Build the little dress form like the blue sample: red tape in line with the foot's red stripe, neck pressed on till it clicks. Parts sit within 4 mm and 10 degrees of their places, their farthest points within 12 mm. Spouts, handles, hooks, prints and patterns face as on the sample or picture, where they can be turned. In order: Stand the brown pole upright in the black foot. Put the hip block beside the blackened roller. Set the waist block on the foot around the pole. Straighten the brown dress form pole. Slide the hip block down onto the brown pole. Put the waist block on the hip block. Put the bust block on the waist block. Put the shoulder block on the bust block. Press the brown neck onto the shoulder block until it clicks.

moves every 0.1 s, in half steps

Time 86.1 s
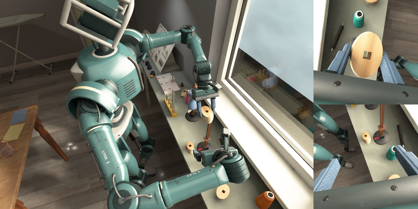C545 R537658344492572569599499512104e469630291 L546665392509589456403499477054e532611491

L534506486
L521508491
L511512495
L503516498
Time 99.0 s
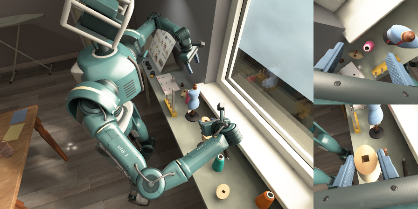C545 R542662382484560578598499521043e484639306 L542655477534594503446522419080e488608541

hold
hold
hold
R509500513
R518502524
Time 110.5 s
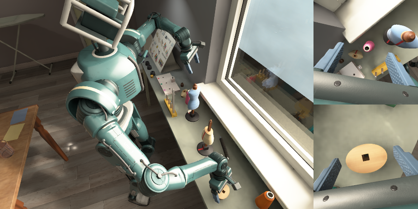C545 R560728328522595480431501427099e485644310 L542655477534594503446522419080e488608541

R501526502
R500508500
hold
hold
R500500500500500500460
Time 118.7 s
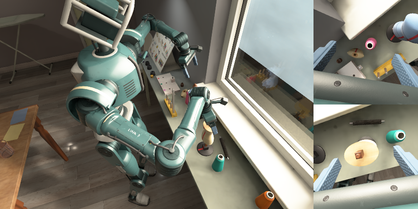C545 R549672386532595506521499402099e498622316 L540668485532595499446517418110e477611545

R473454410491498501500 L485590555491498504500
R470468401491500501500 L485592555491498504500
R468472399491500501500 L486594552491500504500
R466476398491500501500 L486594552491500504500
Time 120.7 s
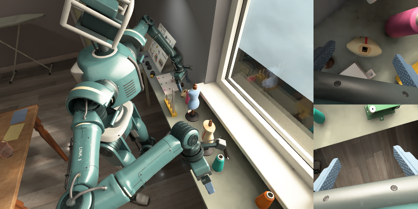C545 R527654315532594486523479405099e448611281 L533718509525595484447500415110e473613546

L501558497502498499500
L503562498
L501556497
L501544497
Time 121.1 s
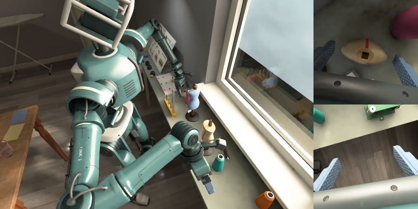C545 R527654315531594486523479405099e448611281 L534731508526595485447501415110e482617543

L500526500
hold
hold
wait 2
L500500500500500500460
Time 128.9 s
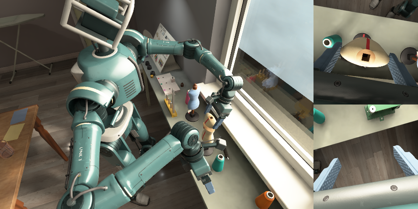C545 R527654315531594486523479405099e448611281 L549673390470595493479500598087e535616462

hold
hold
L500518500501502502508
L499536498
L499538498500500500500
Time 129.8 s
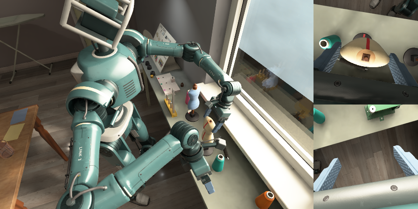C545 R527654315532594486523479405099e448611281 L549679390470595493479500598089e534620461

hold
L500506500500500500522
hold
hold
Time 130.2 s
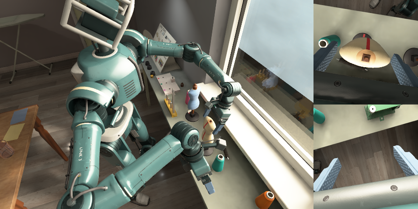C545 R527654315531594486523479405099e448611281 L549680390469595493479500598106e534620461

hold
hold
hold
L500472500500500500497
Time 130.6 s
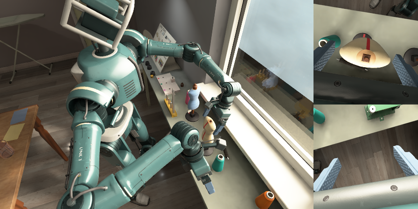C545 R527654315531594486523479405099e448611281 L549680390469595493479500598110e534620461

L499446503502498499500
L499434510504488500500
L498440523508478497497e503458531
L496462543509472496500
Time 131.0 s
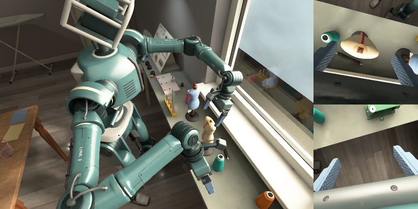C545 R527654315532594486523479405099e448611281 L549667393472596494469497595104e535613465

L492486558511466495497
L491500568512464497500
L494498568511464495497
L492500569511464495500
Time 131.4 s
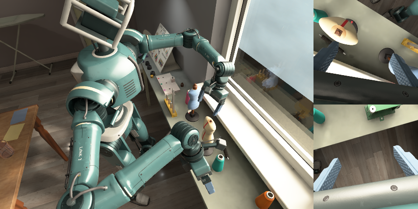C545 R527654315531594486523479405099e448611281 L547666407477597495445491583098e535610479

L491502568511462495497
L492502569511462495500
L492500569510464494497
L490500570510464494500
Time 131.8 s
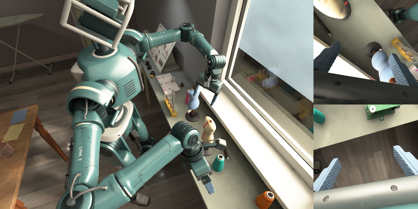C545 R527654315531594486523479405099e448611281 L546666422483598497424489564092e532608493

L492502569508462495497
L492502569508462495500
L492502569508462495497e469488563
L492502569507464493500
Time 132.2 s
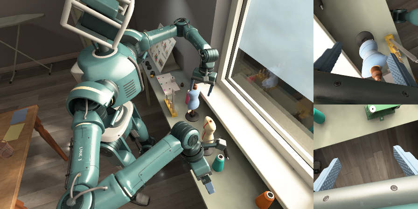C545 R527654315531594486523479405099e448611281 L544667437488599499409490540086e526607506

L492500569506464494497
L492500569506462494500
L490502570506462494497
L490502570506462494500
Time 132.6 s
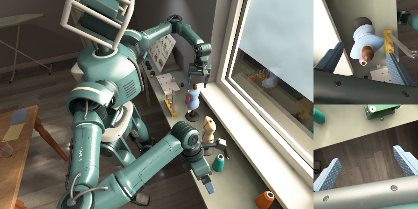C545 R527654315532594486523479405099e448611281 L542667451493600500401493513080e517606519

L492500569505462492497
L492500569505462492500
L491502568505464492497
L492502569503464493500
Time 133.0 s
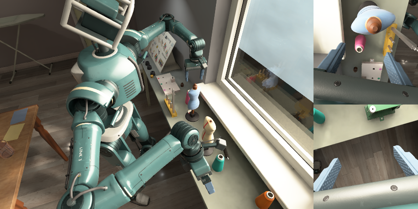C545 R527654315532594486523479405099e448611281 L540667466499600502401499486074e506607530

L492502569502462492497
L492502569502462492500
L491504568502462492497
L492510565502462492500
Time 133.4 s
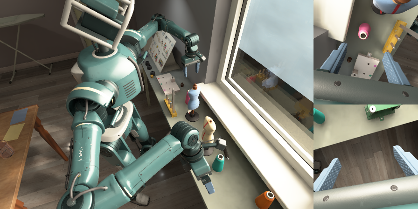C545 R527654315531594486523479405099e448611281 L538668481505600503409506458068e493609539

L492516562501462490497
L494520561499464491500
L493524559499464491497
L493530556499462491500
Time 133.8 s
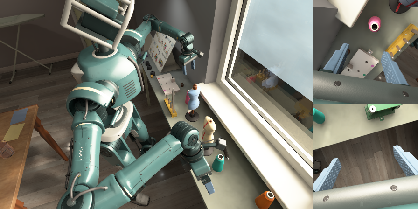C545 R527654315531594486523479405099e448611281 L537672493510599505424511435062e480611544

L494536554499462491497
L495542551496462491500
L495546551496464491497
L494548549496464491500
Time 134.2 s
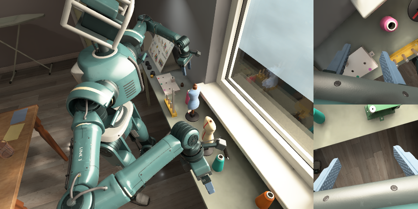C545 R527654315532594486523479405099e448611281 L536682504516599506446514417056e470612546

L494550547496462491497
L494550547495462489500
L495550548495464489497
L495550548494464490500
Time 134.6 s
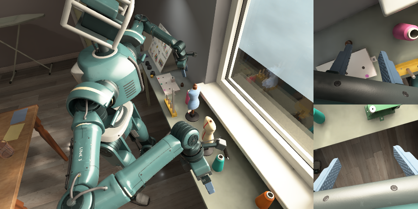C545 R527654315532594486523479405099e448611281 L534692514521597508471514405050e464611547

L495550548494464490500
L494550547492464488500
L494550547492464488500
L494550547492464488500
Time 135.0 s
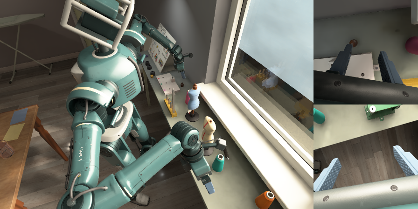C545 R527654315532594486523479405099e448611281 L533703524527596509499510400050e461611547

L495548548492464488500
L494548547491464489500
L496546543491466489500
L498542527494472490500
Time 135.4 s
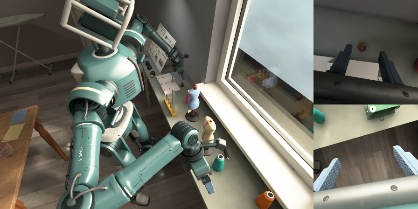C545 R527654315532594486523479405099e448611281 L532713534532594511525503403050e462611547

L499534513496480493500
L500518504498490497500
hold
L500500500
hold
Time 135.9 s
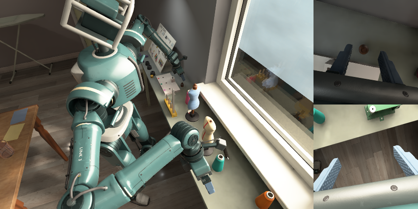C545 R527654315532594486523479405099e448611281 L532717534534593512531501405050e464612547

L500504500
L500522500e525500498
L502544499e546504494
L503558501e557512489
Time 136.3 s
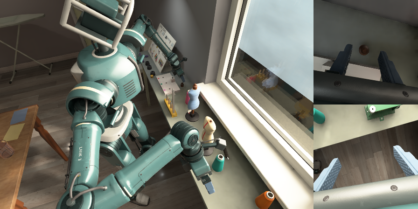C545 R527654315532594486523479405099e448611281 L532721534534593511531501405050e469612546

L503560501500498500500
L500554500
L500544500
L500526500
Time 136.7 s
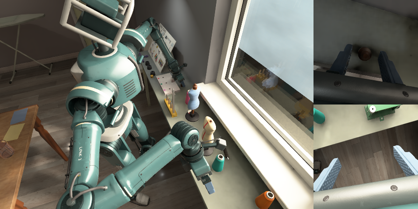C545 R527654315531594486523479405099e448611281 L533733535534593512532501405050e480616544

hold
hold
hold
L500500500500500500460
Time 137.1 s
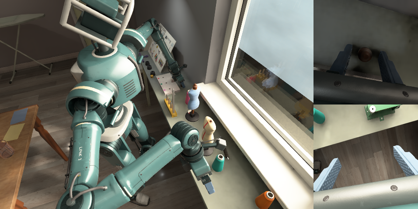C545 R527654315531594486523479405099e448611281 L533734534534593512532501405050e481617543

L500500500500500500460
L500500500500500500460
L500500500500500500462
hold
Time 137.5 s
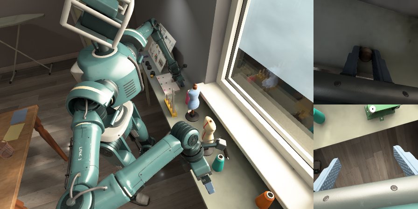C545 R527654315531594486523479405099e448611281 L533734534534593512532501405024e481617543

hold
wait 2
L500474500
L502446496
L509424477
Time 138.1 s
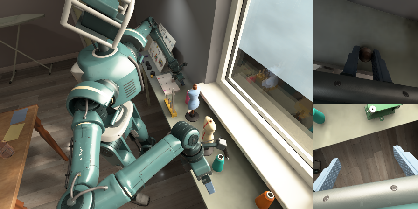C545 R527654315531594486523479405099e448611281 L533728534533593512532501405024e476614545

L517416456
L523414440
L524416434
L526418433
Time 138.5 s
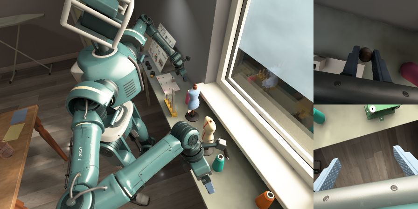C545 R527654315531594486523479405099e448611281 L537710523534593512532501405024e469612547

L526418433
L526418433
L526418433
L526418433
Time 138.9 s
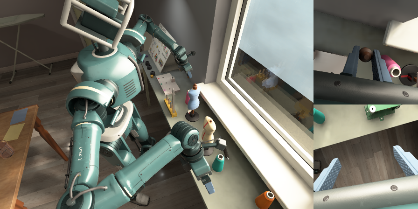C545 R527654315531594486523479405099e448611281 L543693509534593512532501405024e471611546

L527418431
L526420429
L525424427500502500500
L524434418500506500500
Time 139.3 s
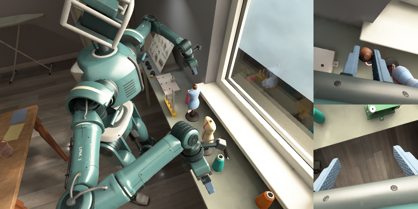C545 R527654315531594486523479405099e448611281 L547678496534593512531501405024e481611544

L519446407498510501500
L516464399499514503500
L515478393499516503500e592492451
L512490390498518501500e590492444
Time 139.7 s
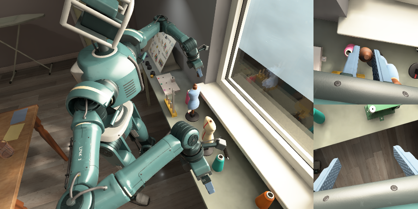C545 R527654315531594486523479405099e448611281 L552667473533594509522501402024e499610535

L509496388498520501500e580492436
L507500389498522501500
L507500389500522500500
L504500388500520500500
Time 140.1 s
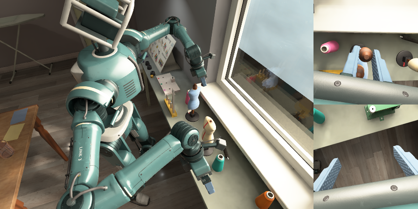C545 R527654315531594486523479405099e448611281 L553667450533594503507501400024e516609521

L502500389500520500500
L498498390498522501500e553498416
L491496389497522499500e544492417
L484494389499522498500
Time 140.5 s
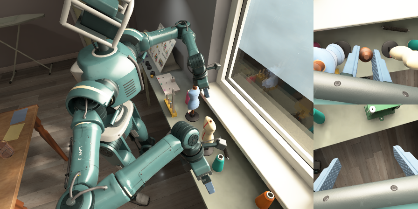C545 R527654315532594486523478405099e448610281 L553666426533594498492501400024e528609502

L477492391499522498500
L475490390499522498500
L471492392499522498500
L471492395499520498500
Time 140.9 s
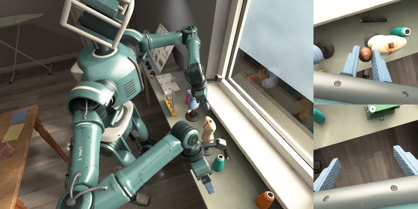C545 R527654315531594486523479405099e448611281 L548665403534594492476501403024e534609482

L472494401499520498500
L480506428499518498500e503500438
L487518458499514498500e500504467
L495518484
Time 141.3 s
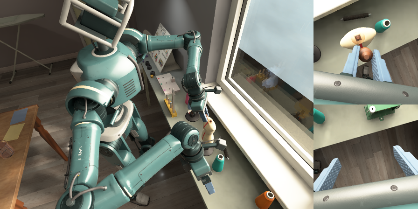C545 R527654315532594486523479405099e448610281 L543666387533593488464501407024e535609468

hold
hold
hold
L516500506498500501500
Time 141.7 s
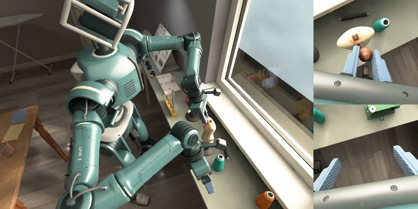C545 R527654315532594486523479405099e448611281 L543667387533593487463501407024e535610468

L531502511
L537504514
L533504514
L524506511499500498500
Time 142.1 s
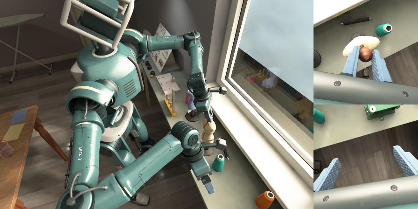C545 R527654315531594486523479405099e448611281 L550668389533594487463500407024e535610472

L513508506
L506508501
L503508501
L500508500
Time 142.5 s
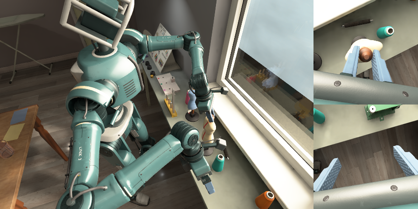C545 R527654315531594486523479405099e448611281 L552669390533593486463499407024e535611473

L500510500
L500512500
L500516500
hold
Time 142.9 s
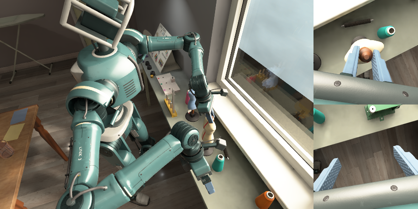C545 R527654315531594486523479405099e448611281 L552672390533593486463500407024e535613472

hold
L500504500
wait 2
L500512500
L500518500
L500526500
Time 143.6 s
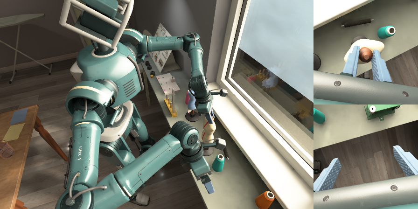C545 R527654315532594486523478405099e448611281 L551672390534593486463500407024e535613472

L500534500
hold
L499534503
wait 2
L499520503
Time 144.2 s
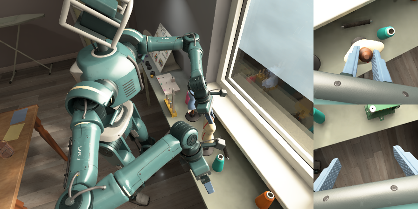C545 R527654315532594486523478405099e448611281 L551672390535593486463500407024e535613472

L499506503
L501504502
hold
hold
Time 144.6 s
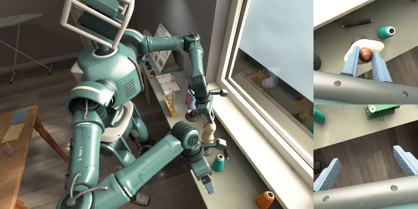C545 R527654315531594486523479405099e448611281 L552672390534593486463500407024e535613472

L498504501
L498502501
L498498501
L498494501
L500492500
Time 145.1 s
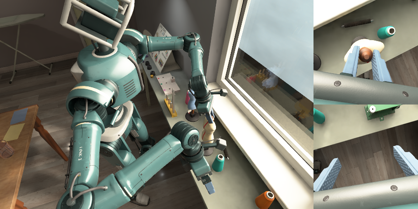C545 R527654315531594486523479405099e448611281 L552671390534593486463500407024e535613473

hold
hold
hold
L497506499
L497512499
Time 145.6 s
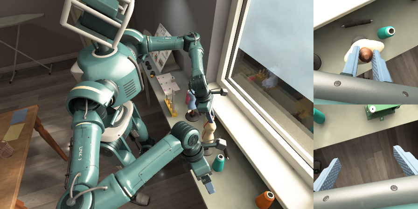C545 R527654315531594486523479405099e448611281 L552671390534593486463500407024e535613472

L498516501
L498518501
L498524501
L499530503
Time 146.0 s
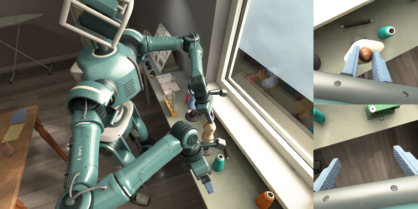C545 R527654315532594486523479405099e448611281 L551672390535593486463500407024e535613472

L499532503
hold
hold
L501518502
L501506502
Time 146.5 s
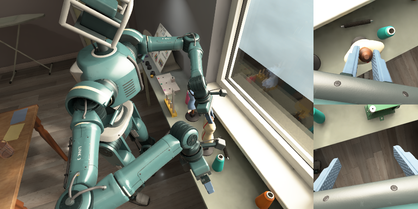C545 R527654315532594486523479405099e448611281 L551672390535593486463500407024e535613472

L501504502
hold
hold
hold
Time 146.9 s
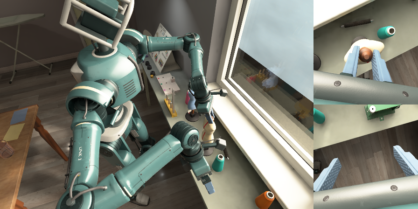C545 R527654315532594486523479405099e448611281 L551672390534593486463500407024e535613472

L498504501499500503525
hold
hold
hold
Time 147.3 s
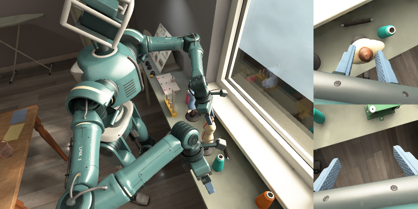C545 R527654315531594486523479405099e448611281 L551672390533593486463499407043e535614473

hold
hold
hold
hold
L500476500
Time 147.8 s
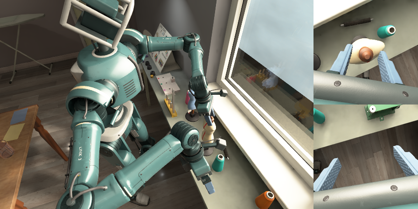C545 R527654315531594486523479405099e448611281 L551672390533593486463499407049e535614473

L502452503e502470503
Re500496500 L505436523e498460523
L509438547
L516452573
